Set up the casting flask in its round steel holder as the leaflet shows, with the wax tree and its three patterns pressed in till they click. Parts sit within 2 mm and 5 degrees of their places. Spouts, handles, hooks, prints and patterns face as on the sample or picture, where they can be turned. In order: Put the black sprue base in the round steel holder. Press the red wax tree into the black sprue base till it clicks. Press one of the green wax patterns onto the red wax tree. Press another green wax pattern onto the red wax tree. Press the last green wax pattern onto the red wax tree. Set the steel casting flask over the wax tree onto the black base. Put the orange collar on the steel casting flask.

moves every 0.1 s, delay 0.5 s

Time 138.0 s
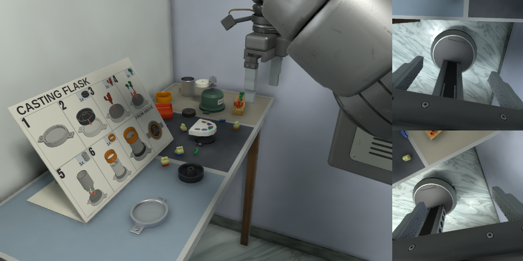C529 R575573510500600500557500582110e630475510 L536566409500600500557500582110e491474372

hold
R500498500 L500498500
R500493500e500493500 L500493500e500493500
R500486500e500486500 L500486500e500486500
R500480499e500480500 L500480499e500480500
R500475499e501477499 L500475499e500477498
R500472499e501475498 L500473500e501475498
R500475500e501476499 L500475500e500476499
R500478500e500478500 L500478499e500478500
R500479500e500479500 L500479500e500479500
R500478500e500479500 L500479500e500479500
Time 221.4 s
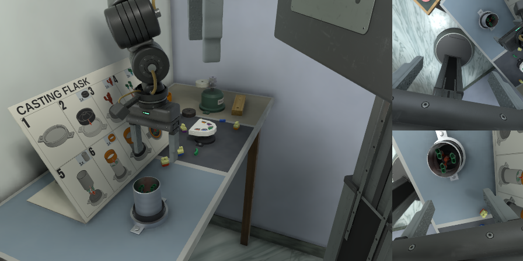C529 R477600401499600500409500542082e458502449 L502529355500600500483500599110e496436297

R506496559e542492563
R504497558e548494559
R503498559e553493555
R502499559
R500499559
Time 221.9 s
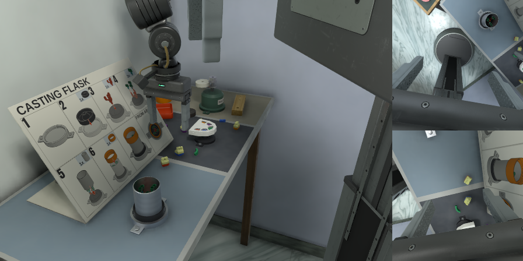C529 R482596431500600500409500542082e467499480 L502529355500600500483500599110e496436297

R499501559e560504537
R497501559e555502530
R496502560
R493503558
R492504558
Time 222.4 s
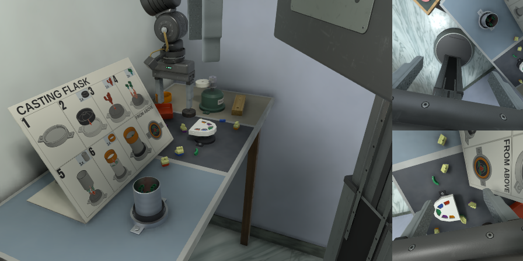C529 R484595461500600499409500542082e493495511 L502529355500600500483500599110e496436297

R491505557
R489506557
R488508557
R487509556
R485511556
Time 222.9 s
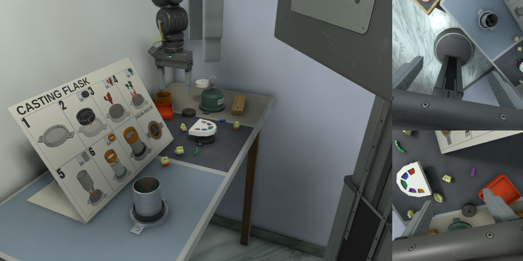C529 R481596492500600499409500542082e519495525 L502529355500600500483500599110e496436297

R484513555
R483516553
R482520551
R483528547
R484533541
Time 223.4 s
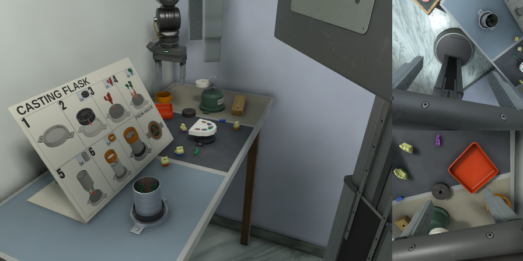C529 R475600521500600499409501542082e526496527 L502529355500600500483500599110e496436297

R488533527
R493528514
R498517504
R500507500
hold
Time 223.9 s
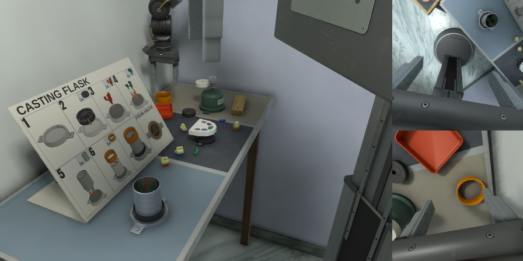C529 R467611547500600499409501542082e512502522 L502529355500600500483500599110e496436297

hold
hold
hold
hold
R499500499
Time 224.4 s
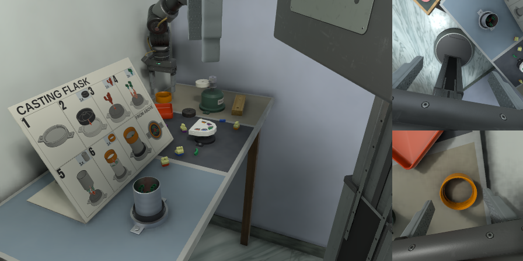C529 R465620553500600500409500542082e502514514 L502529355500600500483500599110e496436297

hold
R500500499
hold
hold
R500511501
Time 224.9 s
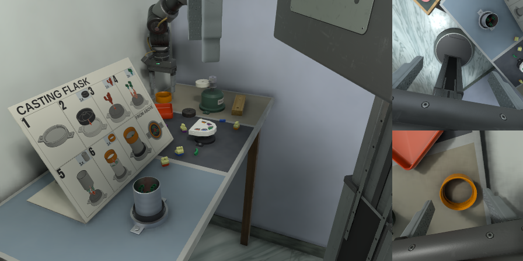C529 R464620553500600500409500542082e502514514 L502529355500600500483500599110e496436297

R501521502
R501524501
R500518501
R500510500
hold
R501500500
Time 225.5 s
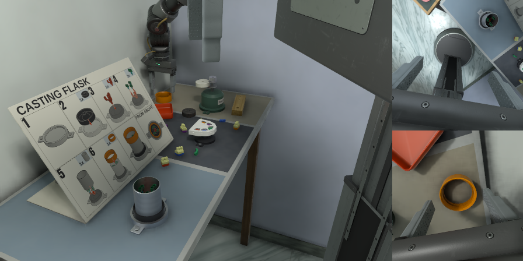C529 R464622553500600500409500542082e501515513 L502529355500600500483500599110e496436297

R501500500500500500477
hold
hold
hold
hold
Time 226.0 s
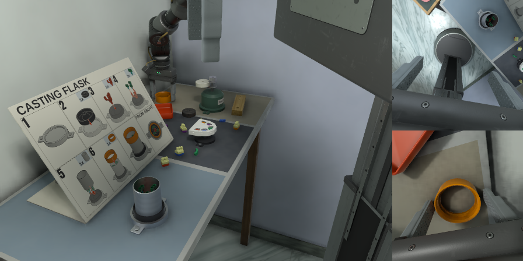C529 R464630553500600500409500542082e499525508 L502529355500600500483500599110e496436297

hold
hold
R500499499500500500490
hold
hold
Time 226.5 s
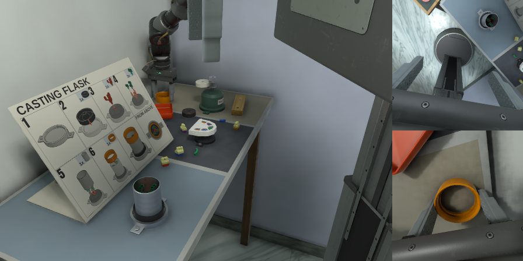C529 R464630553500600500409500542067e499525508 L502529355500600500483500599110e496436297

hold
R500500500
hold
hold
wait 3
R501499501
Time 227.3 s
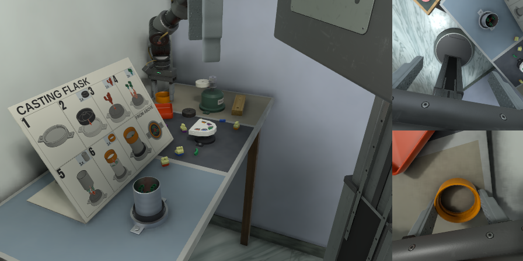C529 R464629553500600500409500542067e499525508 L502529355500600500483500599110e496436297

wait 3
R502488497
R505477493
R512469481
R519468468
R524470459
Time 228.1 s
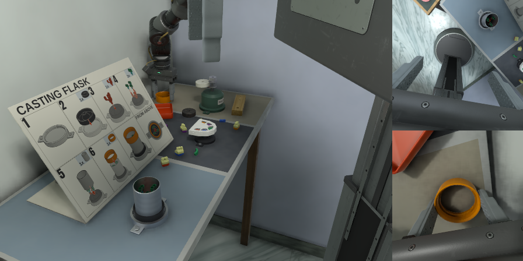C529 R465629553500600500409500542067e499525508 L502529355500600500483500599110e496436297

R526474453
R525480450
R523483449
R522485448
R521487447
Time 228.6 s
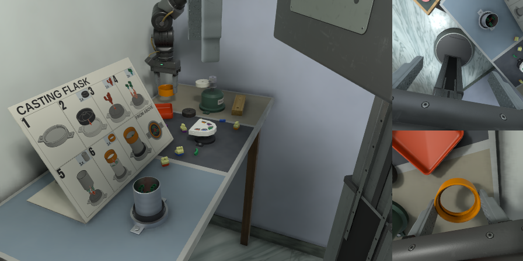C529 R470617545500600500409500542067e509508520 L502529355500600500483500599110e496436297

R520488445
R518490444
R516491444
R514491443
R511492443
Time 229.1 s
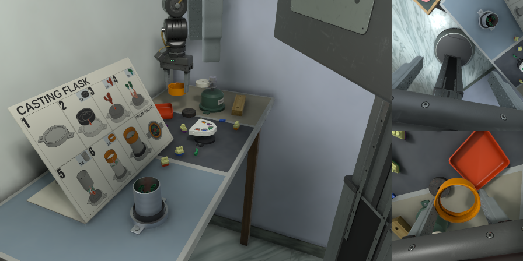C529 R482608519499600500409499542067e527498528 L502529355500600500483500599110e496436297

R509493443e467509489
R507494441e456509484
R504493442e450513477
R502495441e441513468
R500496442e436511459
